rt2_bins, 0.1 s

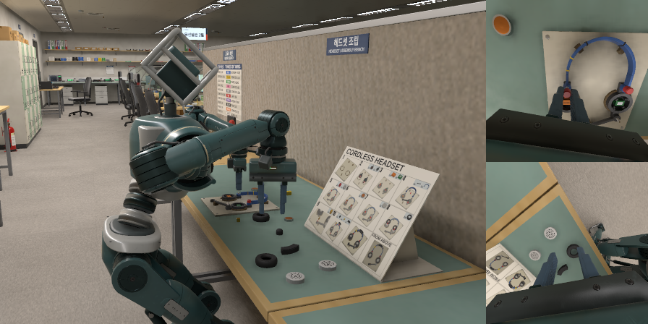R 198 -452 182, 0 0 -100, -94 35 0, 39. L 326 215 56, 0 0 -100, -20 -98 0, 14. Base. Camera -196 -1419 517, 31 93 -21, 95 -31 0

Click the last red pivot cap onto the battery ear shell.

0 128 128 128 128 128 128 164 128 128 126 128 128 128 240 128 128 128
